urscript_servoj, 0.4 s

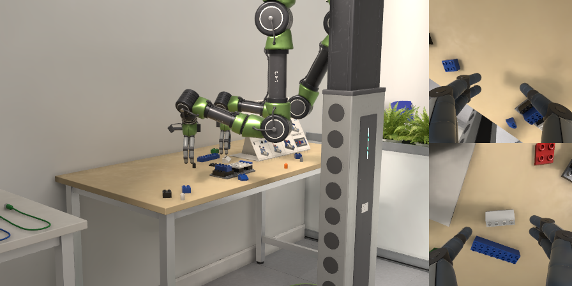R joints -22 18 79 -40 -90 -101, 578 -91 841, 0 0 -100, -52 86 0, 98, tips 0 -58 145, 12 57 146, -12 57 146. L joints 27 -8 118 39 -97 113, 412 310 883, 0 0 -100, 64 -76 0, 66, tips 0 42 146, 12 -41 147, -12 -41 147. Torso joints 661. Base. Camera -1076 1775 1310, 67 -72 -17, -73 -68 0
servoj([-0.3922, 0.3216, 1.3755, -0.6907, -1.5744, -1.7680]) # right
rq_move(57) # right
set_thumb([0.000, -0.058, 0.145]) # right
set_index([0.012, 0.057, 0.146]) # right
set_middle([-0.012, 0.057, 0.146]) # right
servoj([0.4670, -0.1449, 2.0622, 0.6831, -1.6896, 1.9676]) # left
rq_move(122) # left
set_thumb([0.000, 0.042, 0.146]) # left
set_index([0.012, -0.041, 0.147]) # left
set_middle([-0.012, -0.041, 0.147]) # left
set_torso([0.661])
set_base([0.000, 0.000, 0.0000])

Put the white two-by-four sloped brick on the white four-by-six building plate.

servoj([-0.3907, 0.3180, 1.3435, -0.6887, -1.5401, -1.7417]) # right
rq_move(78) # right
set_thumb([0.000, -0.052, 0.145]) # right
set_index([0.012, 0.052, 0.146]) # right
set_middle([-0.012, 0.051, 0.146]) # right
servoj([0.4665, -0.1448, 2.0620, 0.6822, -1.6893, 1.9677]) # left
set_middle([-0.012, -0.041, 0.146]) # left
set_base([0.000, 0.000, -0.0003])
